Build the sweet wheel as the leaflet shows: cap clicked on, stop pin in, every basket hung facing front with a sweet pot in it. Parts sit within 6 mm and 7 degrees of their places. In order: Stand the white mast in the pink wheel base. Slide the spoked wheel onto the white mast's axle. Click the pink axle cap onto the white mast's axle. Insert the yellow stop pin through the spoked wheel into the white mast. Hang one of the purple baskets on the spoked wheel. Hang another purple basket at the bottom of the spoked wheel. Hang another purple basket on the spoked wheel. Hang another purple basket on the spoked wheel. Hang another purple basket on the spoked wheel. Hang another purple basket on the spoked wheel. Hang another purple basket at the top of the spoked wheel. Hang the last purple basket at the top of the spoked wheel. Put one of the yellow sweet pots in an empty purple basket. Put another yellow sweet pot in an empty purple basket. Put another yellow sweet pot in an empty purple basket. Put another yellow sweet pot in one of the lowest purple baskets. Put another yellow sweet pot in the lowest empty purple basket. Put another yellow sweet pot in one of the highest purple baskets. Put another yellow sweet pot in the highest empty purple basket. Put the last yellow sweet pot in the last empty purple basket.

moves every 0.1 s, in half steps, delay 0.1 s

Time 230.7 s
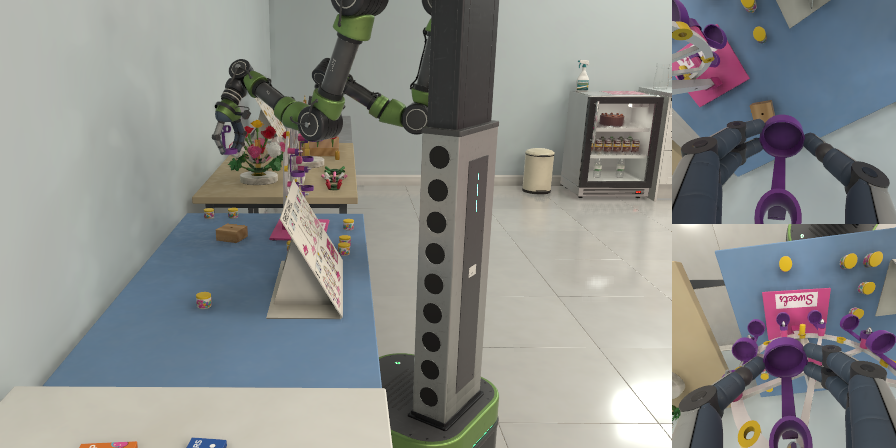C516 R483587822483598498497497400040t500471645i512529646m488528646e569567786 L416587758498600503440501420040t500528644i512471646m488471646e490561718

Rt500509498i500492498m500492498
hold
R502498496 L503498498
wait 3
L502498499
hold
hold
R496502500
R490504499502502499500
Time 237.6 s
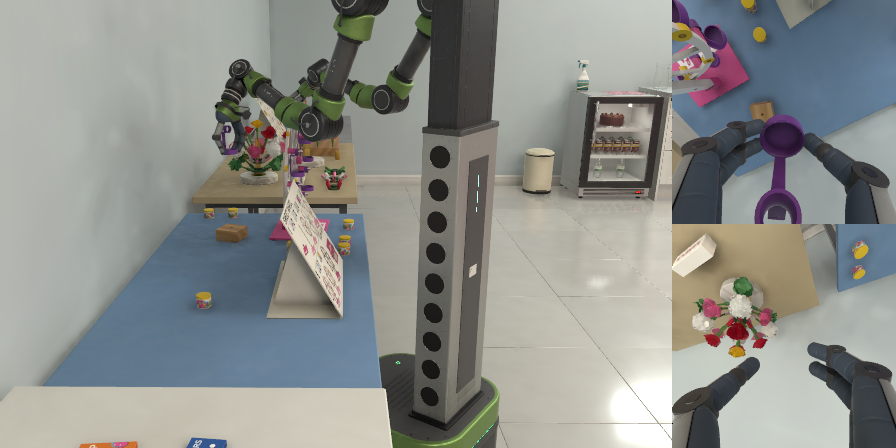C516 R454572905431567527464500407052t500465645i512534647m488534647e549554817 L417587758498600503441501420040t500528644i512471646m488471646e491561718

B491470530
B489463538
B487456544
B486450550
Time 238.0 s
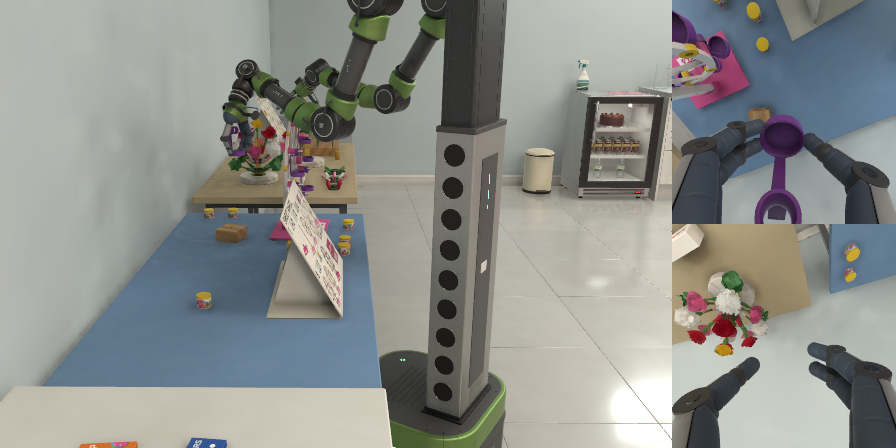C516 R449572902429567521471500404052t500465645i512534647m488534647e551554822 L424587752498600503447501415040t500528644i512471646m488471646e502561719

B485445556
B484441561
B483436565
B482432568
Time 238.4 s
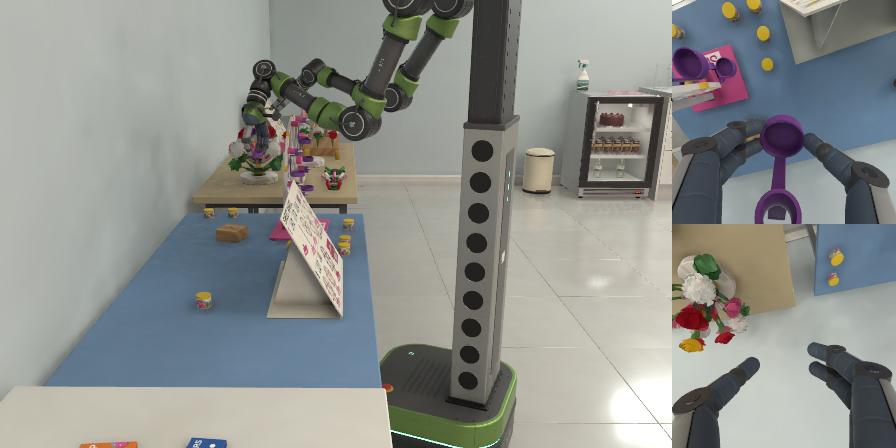C516 R441572896427567510487500401052t500465645i512534647m488534647e554554833 L441587744497600502462501408040t500528644i512471646m488471646e522561723

B481430570
B481429572
B482428573
B482428572
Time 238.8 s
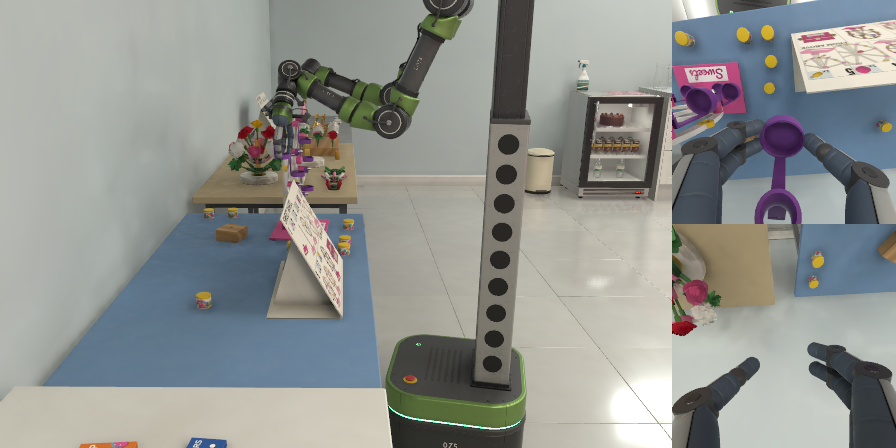C516 R433572887426567495507500400052t500465645i512534647m488534647e556554847 L463587738497600502481501402040t500528644i512471646m488471646e546561734

B482430571
B482432569
B482435567
B483438563
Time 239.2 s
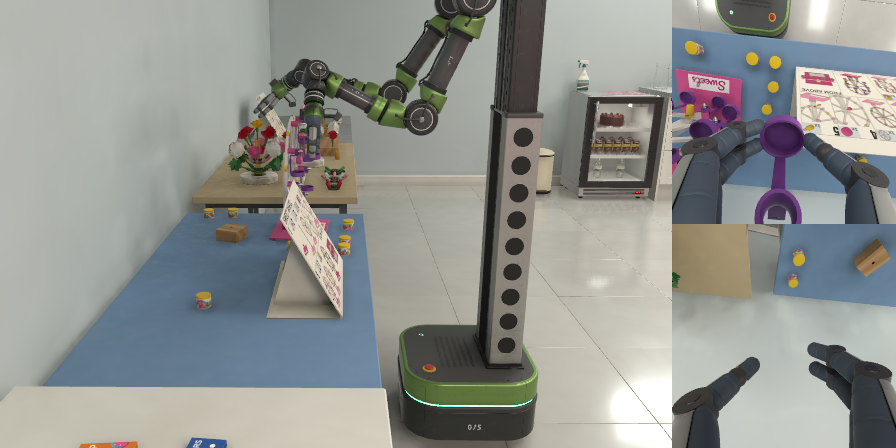C516 R426573876429567480527500404052t500465645i512534647m488534647e555554862 L486587736497600501502501400040t500528644i512471646m488471646e568561749

B484443558
B486448552
B487454546
B489460540
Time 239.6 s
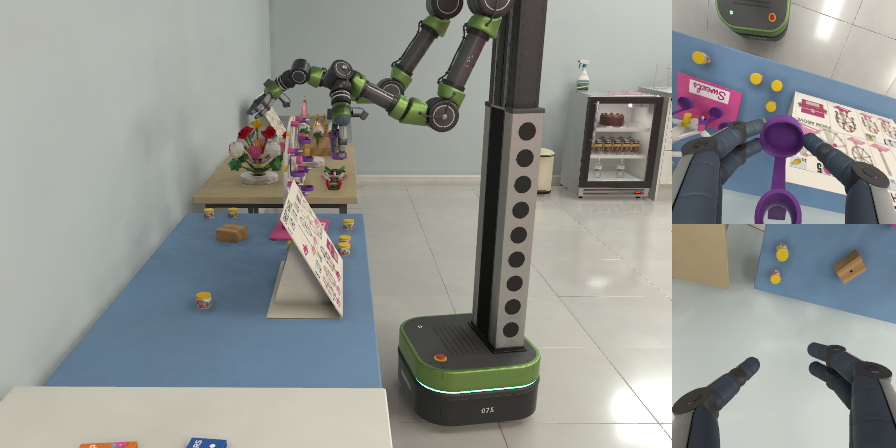C516 R423572865433567468543500410052t500465645i512534647m488534647e551554874 L505587738496600500519501402040t500528644i512471646m488471646e584561765

B490467534
B492475526
B494483518
B497490510
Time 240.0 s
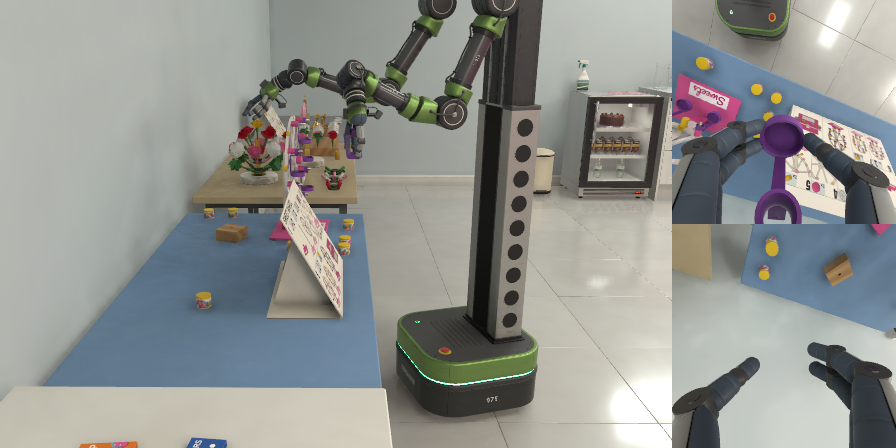C516 R421573859437567461552500415052t500465645i512534647m488534647e548554881 L516587741497600500528501404040t500528644i512471646m488471646e592561775

hold
hold
hold
hold
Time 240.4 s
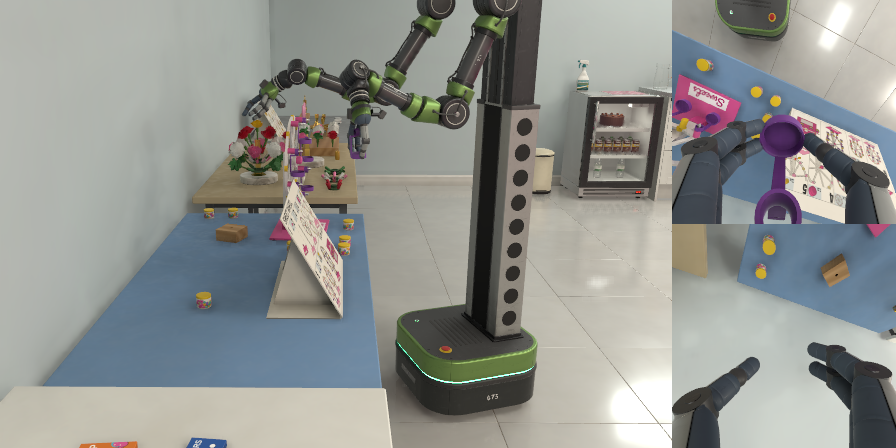C516 R421573858438567460554500416052t500465645i512534647m488534647e548554882 L518587741496600500530501405040t500528644i512471646m488471646e594561777

hold
hold
hold
hold
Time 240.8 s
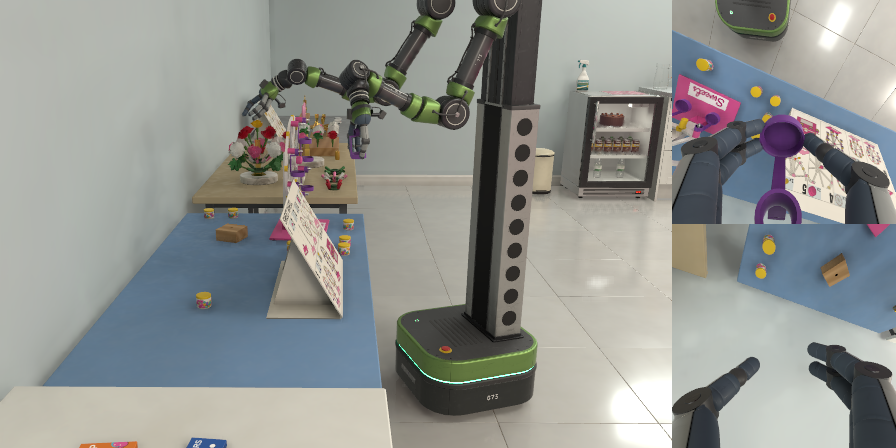C516 R421572858438567460554500416052t500465645i512534647m488534647e548554882 L518587741496600500530501405040t500528644i512471646m488471646e594561777

hold
R494498498 L493498512499502502500
R484498496 L485498528499504504500
R466498493 L463498561498508506500
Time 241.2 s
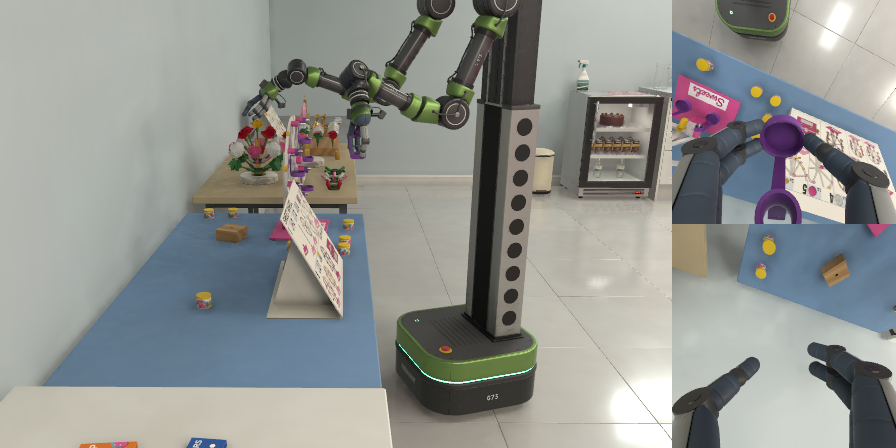C516 R421573858438567460554500416052t500465645i512534647m488534647e548554882 L518587741496600500530501405040t500528644i512471646m488471646e594561777

R452498492 L443498589500514506500
R450498491 L425498621500522506500
R458498492 L412498642500528504500
R474498494 L407498655500532504500
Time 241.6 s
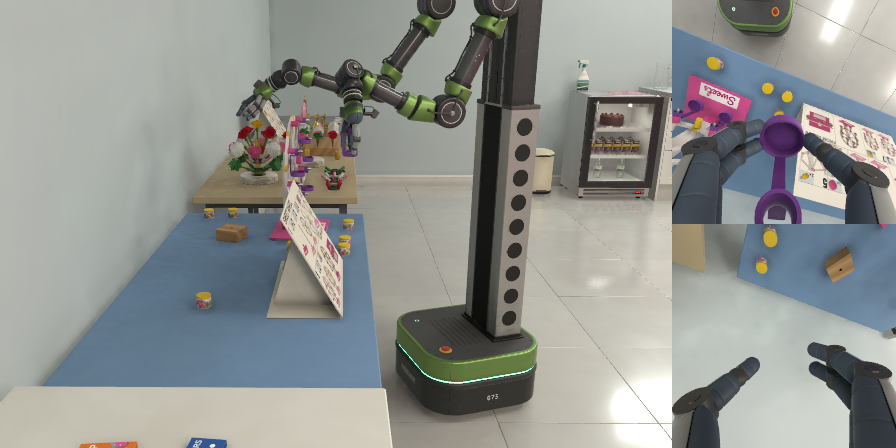C516 R414573856438567460554500416052t500465645i512534647m488534647e542551881 L510587752494600500524501403040t500528644i512471646m488471646e591560781

L409498660504532501500
L413498657504534500500
L416498648505532498500
L425498621501528496500
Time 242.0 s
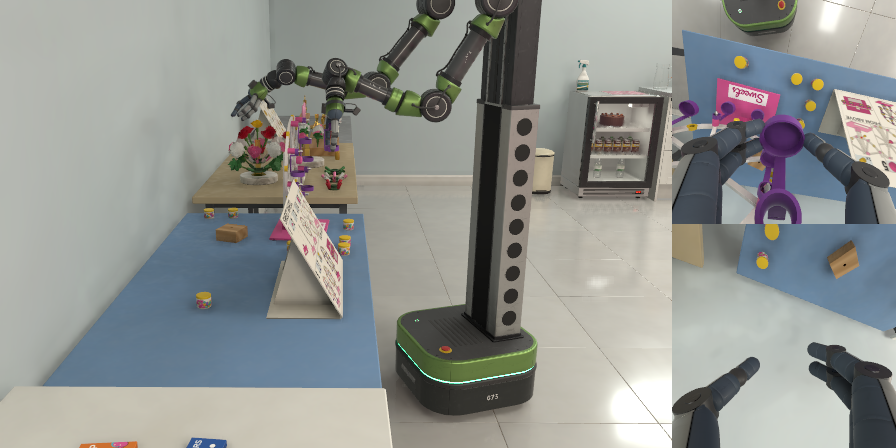C516 R411573856438567460554500416052t500465645i512534647m488534647e539548880 L496587776493600501508502400040t500528644i512471646m488471646e582556788

L435498588498522495500
L446498554
L457496526
L473496509
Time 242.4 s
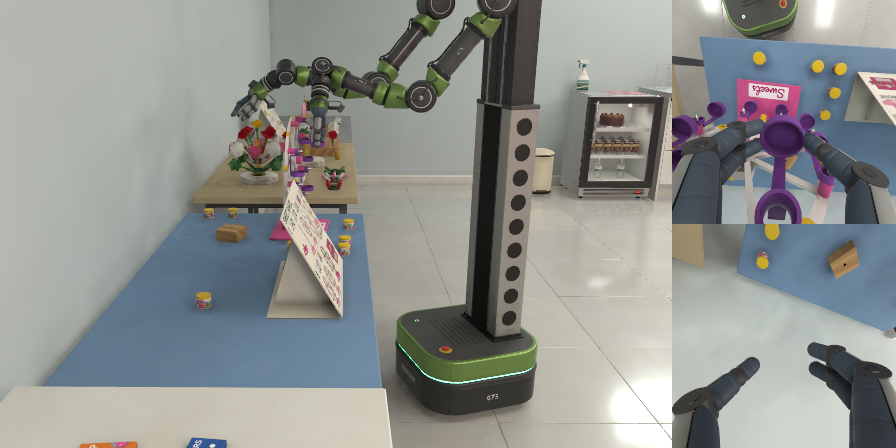C516 R411573856438567460554500416052t500465645i512534647m488534647e539548880 L485587792496600501495501400040t500528644i512471646m488471646e572549795

hold
hold
hold
hold
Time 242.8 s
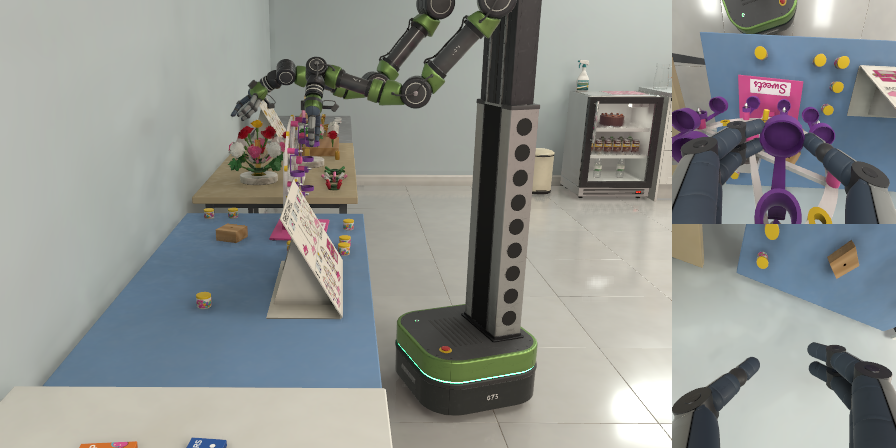C516 R411573856438567460554500416052t500465645i512534647m488534647e539548880 L481587793496600501494501400040t500528644i512471646m488471646e569547796

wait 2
R503496497
hold
L503498497
hold
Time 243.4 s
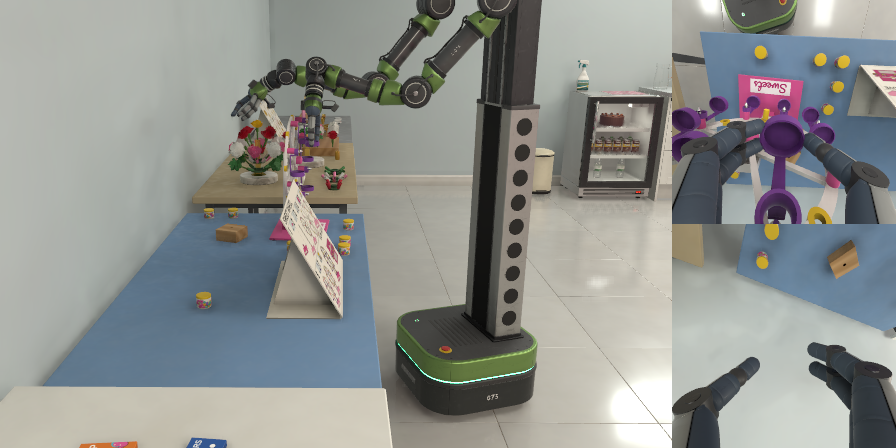C516 R411573856438567460554500416052t500465645i512534647m488534647e539548880 L481587793496600501494501400040t500528644i512471646m488471646e569547796

hold
L498502499500502500500
L494504500501502498500
L487506501
L483506500
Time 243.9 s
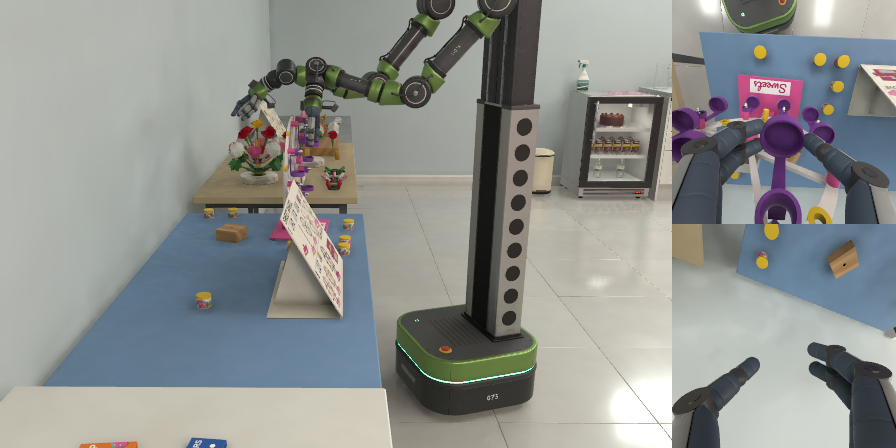C516 R411572856438567460554500416052t500465645i512534647m488534647e539548880 L481587793496600501493501400040t500528644i512471646m488471646e568546796

L483506500
L483502500
L483500500
L483498500
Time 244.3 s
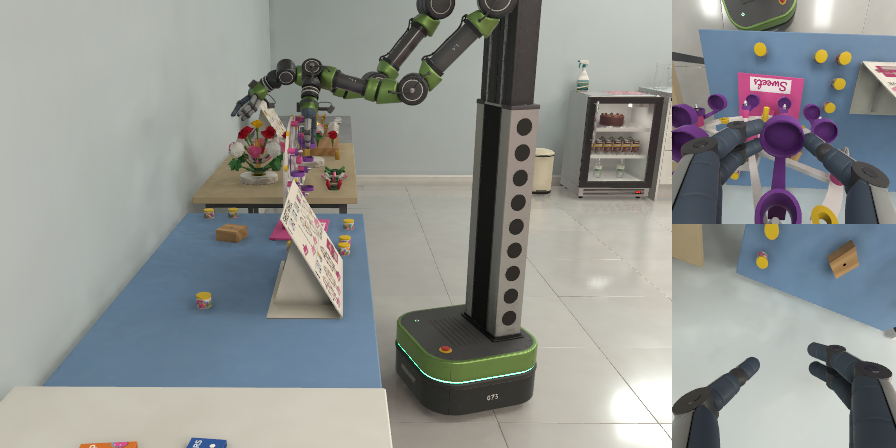C516 R411573856438567460554500416052t500465645i512534647m488534647e539548880 L478588793497600502493501400040t500528644i512471646m488471646e566544796

L485498500499502504500
L485500500500502506500
L487502501501500509500t500490498
L487502501501500509500
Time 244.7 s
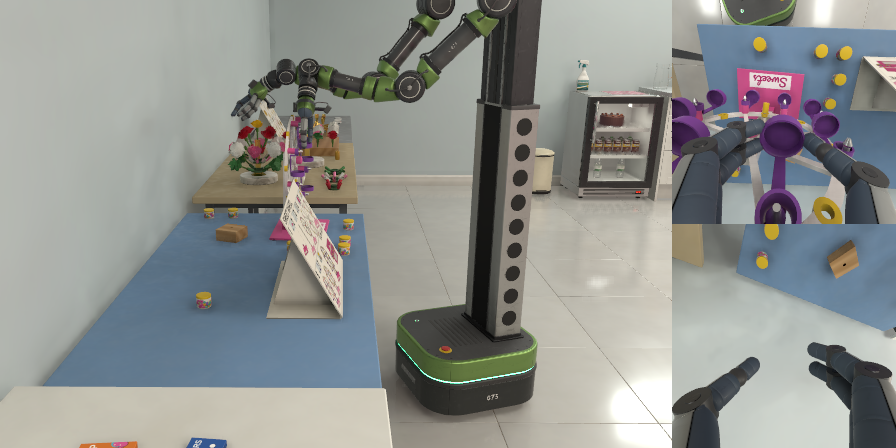C516 R411573856438567460554500416052t500465645i512534647m488534647e539548880 L475589794496600501492501400040t500528644i512471646m488471646e564542796

L489502500501500509500
L491500501501500509500
L494500500
hold
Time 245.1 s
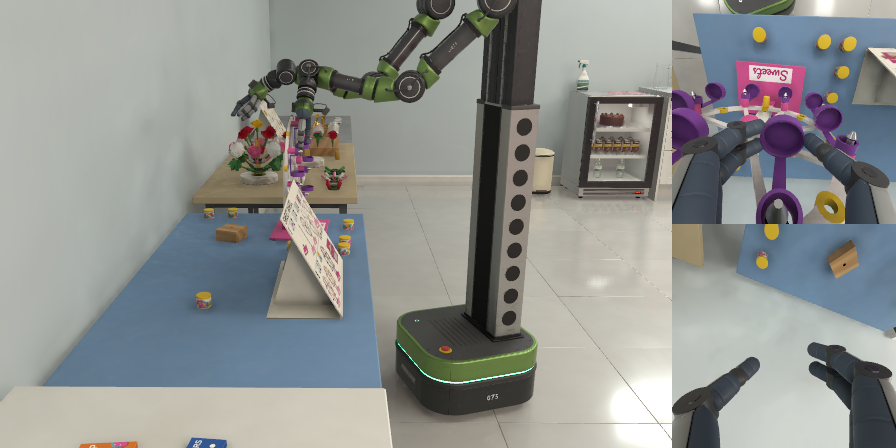C516 R411572856438567460554500416052t500465645i512534647m488534647e539548880 L472589794492600502492501400040t500529645i512472646m488471646e564542797

hold
hold
hold
Lt500495499i500504499m500505499
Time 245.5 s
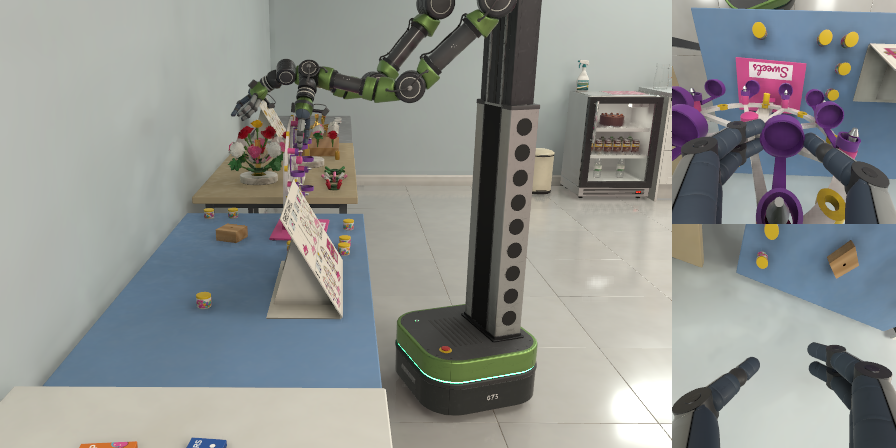C516 R411573856438567460554500416052t500465645i512534647m488534647e539548880 L471589794490599502492501400040t500529645i512472646m488471646e564542796

Lt500501500i500501500m500501500
Lt500501500i500498500m500498500
Lt500502500i500497500m500497500
Lt500503500i500496500m500496500
Lt500506500i500494500m500494500
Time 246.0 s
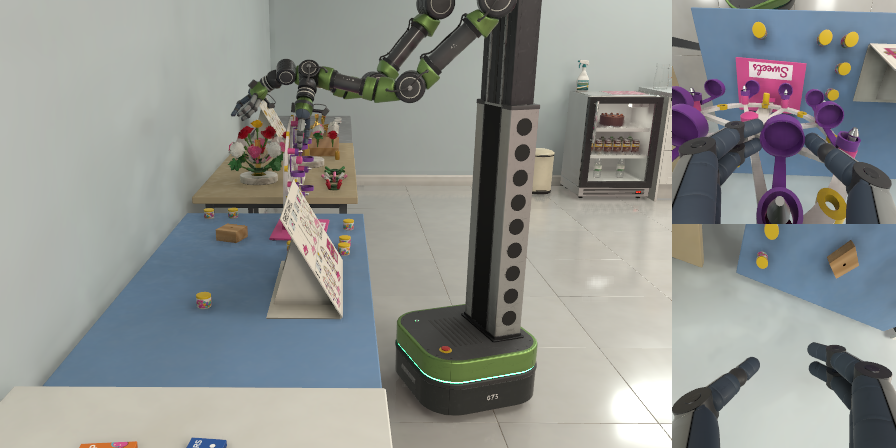C516 R411572856438567460554500416052t500465645i512534647m488534647e539548880 L471589794490599502492501400045t500531645i512469646m488469646e564542796

hold
hold
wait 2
R511494500 L510498497
R520490504 L520498497
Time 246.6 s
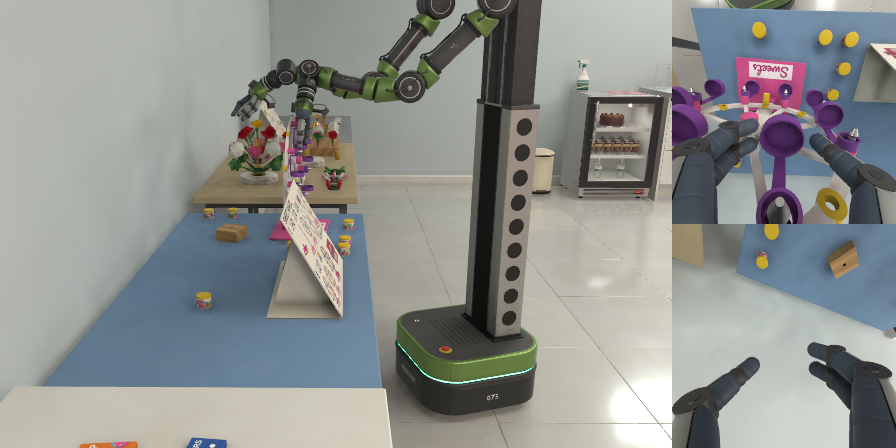C516 R411572856438567460554500416052t500465645i512534647m488534647e539548880 L471589794490599502492501400056t500537645i512464646m488464646e564542796

R544482509 L534496496
R574472514 L547494495
R600464520 L558494495
R614458521 L569494493
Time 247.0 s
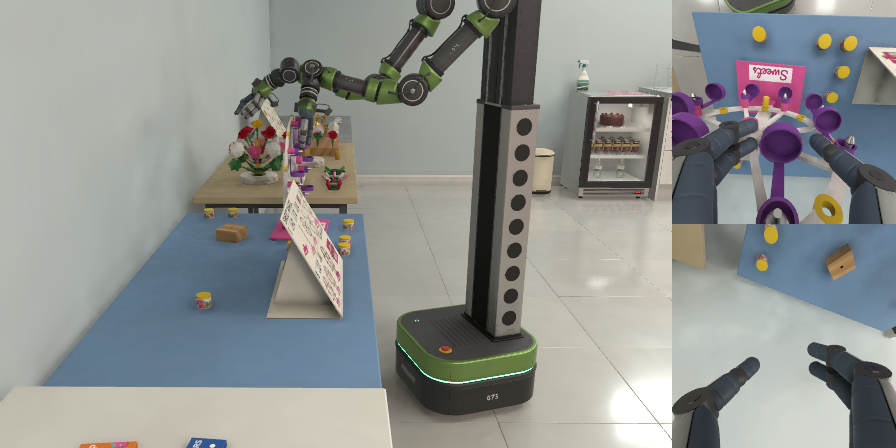C516 R415571857438567460554500416052t500465645i512534647m488534647e543551881 L475589794490599502492501400056t500537645i512464646m488464646e567545796

R608460521 L570490485501500503500t500501500
R587470515 L561484470503502508500
R558480510 L548474444503498520500t500498500i500501500m500501500
L537464411500492532500t500494500i500504500m500504500
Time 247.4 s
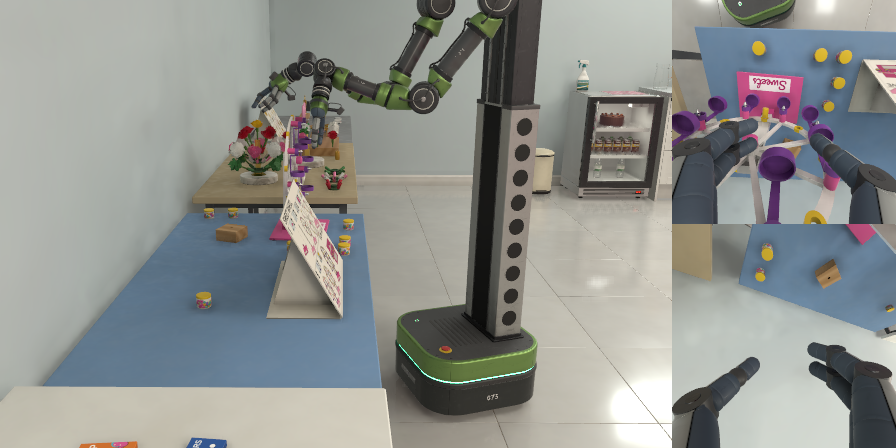C516 R431565860437567460554500416052t500465645i512534647m488534647e555558883 L485588792488599502492501400056t500537645i512464646m488464646e576552794

L528452380497484546500t500498500i500502500m500502500
R507496498 L524442361495478556500t500494500i500505500m500506500
L521440360494476560500t500502500i500500501m500500501
L520442368495476556500m500499500
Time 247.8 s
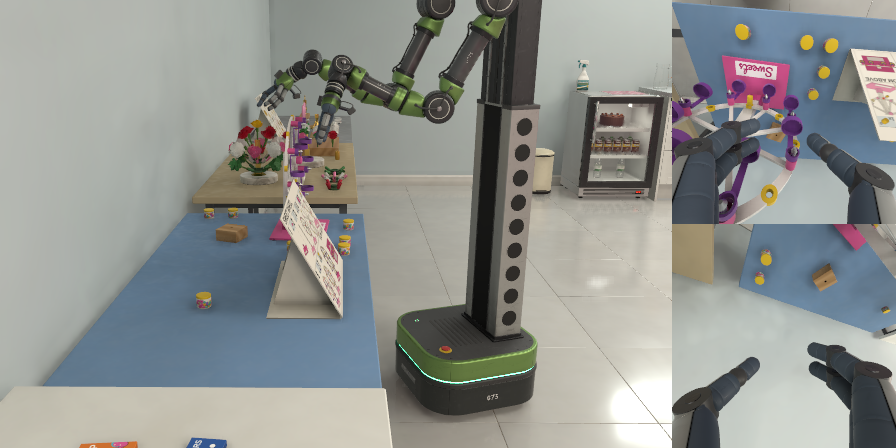C516 R435564861438567460554500416052t500465645i512534647m488534647e558560884 L488581776468595501498500400049t500533645i512467646m488467646e588559788

L516450393496478548500t500503501i500498500m500498500
R502498501 L513462419499484536500
L509474450499490525500
L505486472
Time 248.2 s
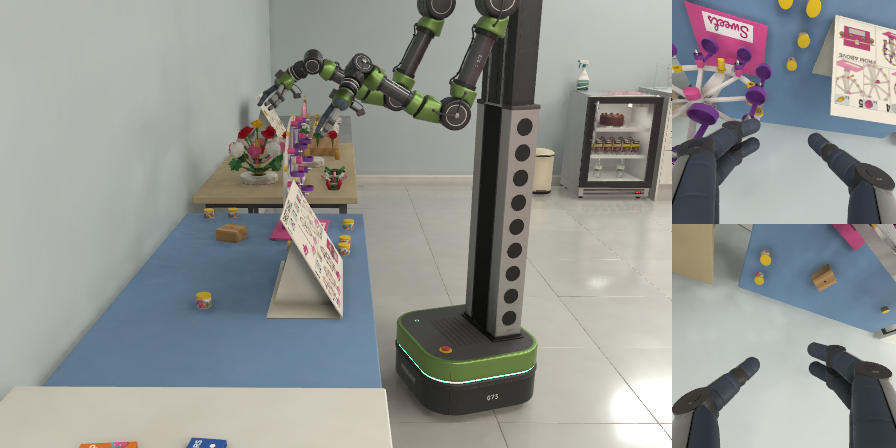C516 R435564861438567460554500416052t500465645i512534647m488534647e558560884 L490573758445583494509499400052t500535646i512466647m488466647e598563784

hold
hold
hold
hold
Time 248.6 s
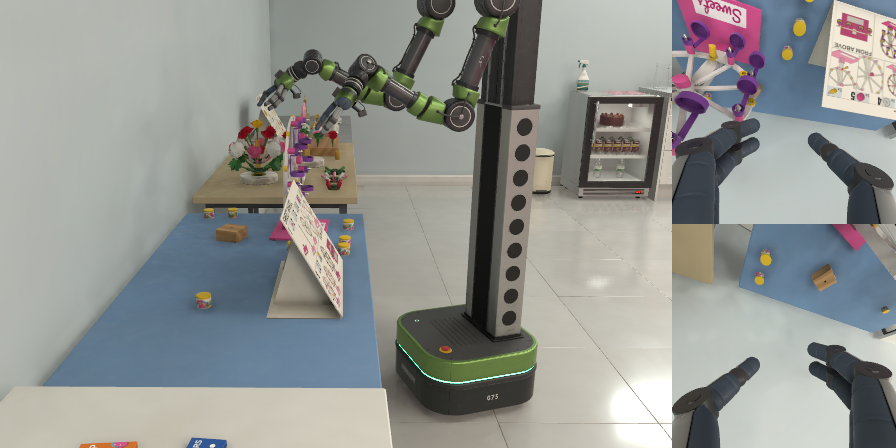C516 R435564861438567460554500416052t500465645i512534647m488534647e558560884 L490572755440580493512500401052t500535646i512466646m488466647e600564783

hold
R503502499 L504502501
R503510499e496510499 L502510501e496510500
R502520501e496522499 L502520501e496522500
R502532501e496534499 L502532501e496534500
R502542501e496544499 L503542499e496544500
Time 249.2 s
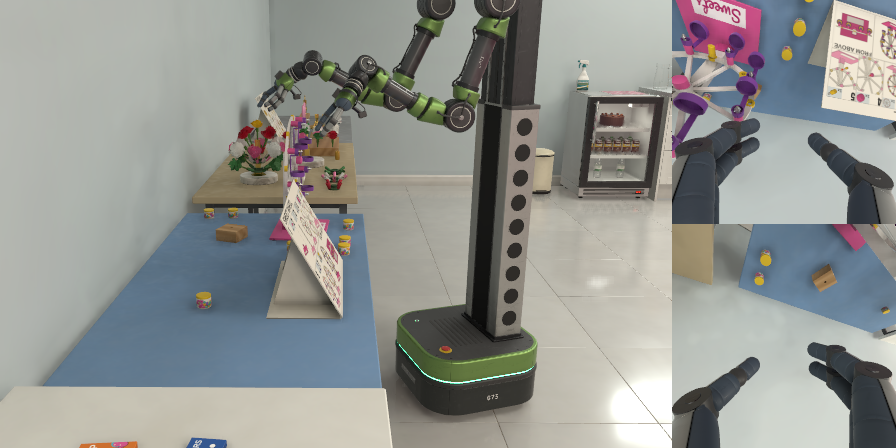C516 R435565861438567460554500416052t500465645i512534647m488534647e558561884 L490573755440580493512500401052t500535646i512466646m488466647e600565783

R502552501e498552499 L503554499e498552499
R503562499e500558500 L503564499e500558500
R504570500e502560501 L502570501e502560501
R504566500e500560500 L504566501e500560500
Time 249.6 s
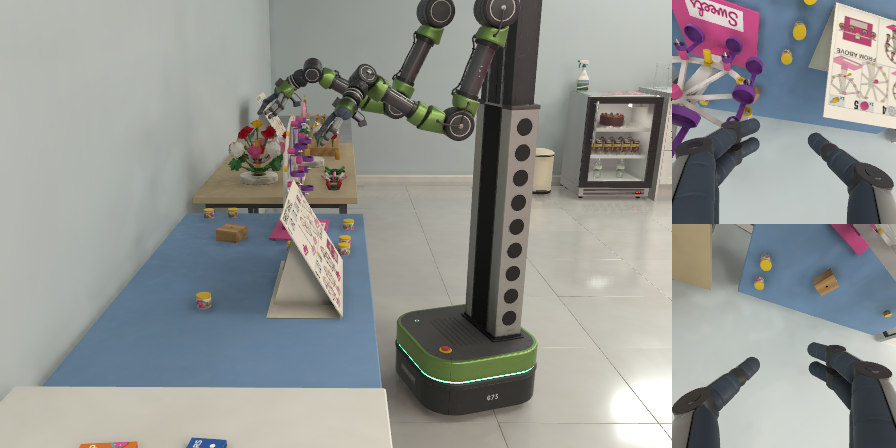C516 R435573861438567460554500416052t500465645i512534647m488534647e558568884 L490581755440580493512500401052t500535646i512466646m488466647e600572783

R502564501e500560500 L504564501e500560500
R502560501e498558499 L504560501e498560499
R502558501e496558499 L503558499e496558499
R502556501e496558499 L503558499e496558499
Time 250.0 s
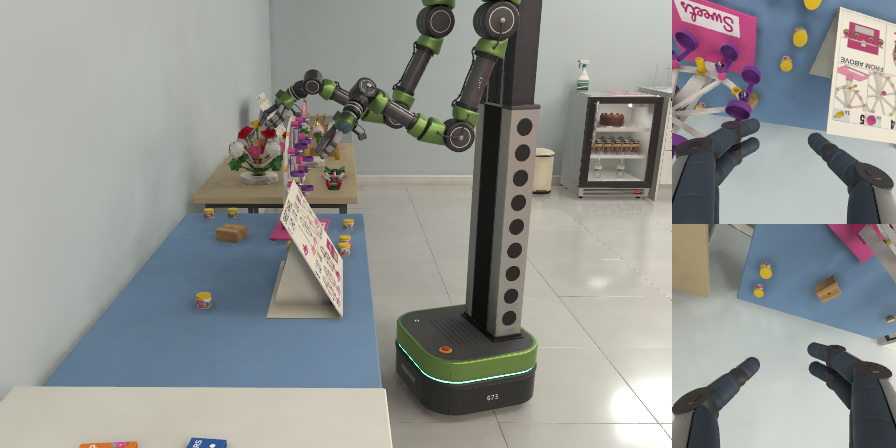C516 R435583861438567460554500416052t500465645i512534647m488534647e558578884 L491591755440580493512500401052t500535646i512466646m488466647e601582783

R503558499e498558499 L503558499e496558499
R503556499e496558499 L502556501e496558500
R503558499e498558499 L502558501e496558500
R502558501e498558499 L502558501e496558500
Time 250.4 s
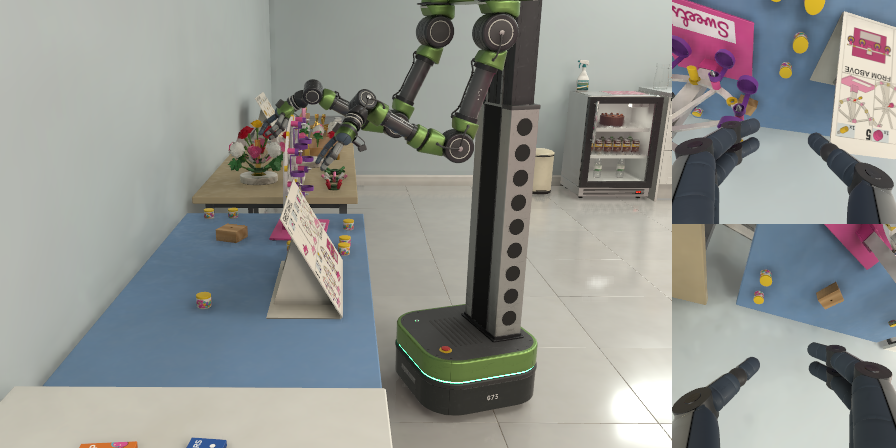C516 R435592861438567460554500416052t500465645i512534647m488534647e558587884 L491600755440580493512500401052t500535646i512466646m488466647e601591783

R502556501e496558499 L502556501e496558500
R502558501e498558499 L503558499e496558499
R502556501e498558499 L503556499e496558499
R502558501e498558499 L503560499e498558499
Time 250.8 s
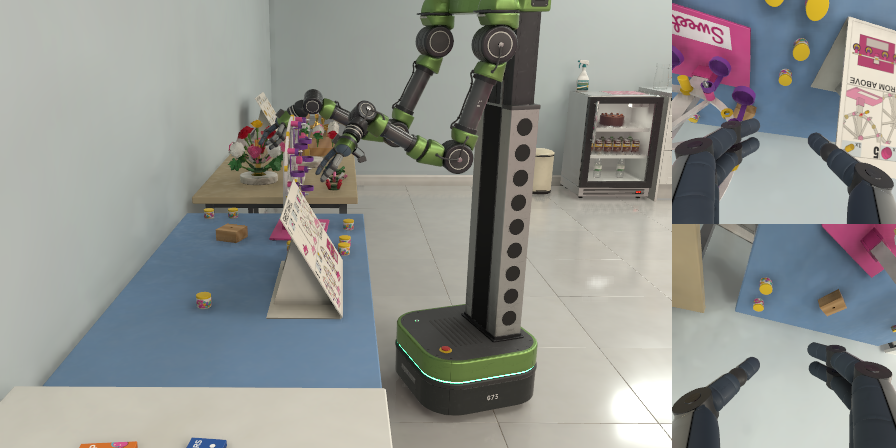C516 R435601861438567460554500416052t500465645i512534647m488534647e558596884 L490609755440580493512500401052t500535646i512466646m488466647e601600783

R504556501e498558499 L502558501e496558499
R504558500e498558499 L502560501e498558499
R503556499e498558499 L502556501e496558500
R503556499e496558499 L502556501e496558500
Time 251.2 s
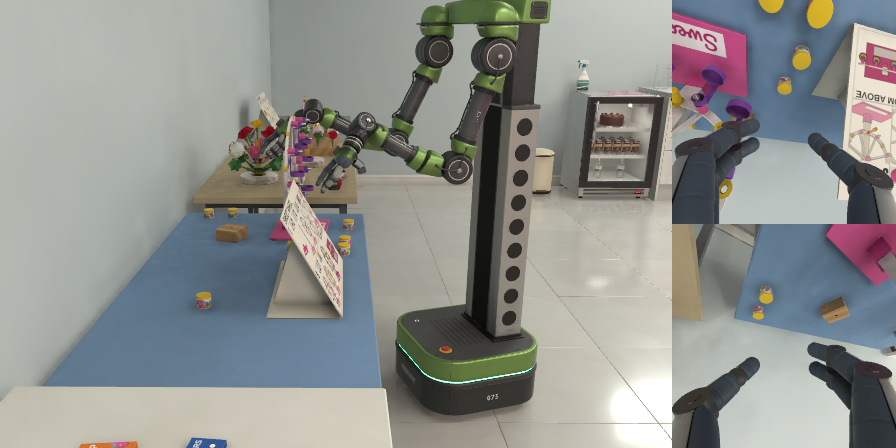C516 R435610861438567460554500416052t500465645i512534647m488534647e558605884 L491618755440580493512500401052t500535646i512466646m488466647e601609783

R502556501e496558499 L502556501e496558500
R502558501e498558499 L502558501e498558499
R502556501e498558499 L503558499e498558499
R502558501e498558499 L503558499e498558499
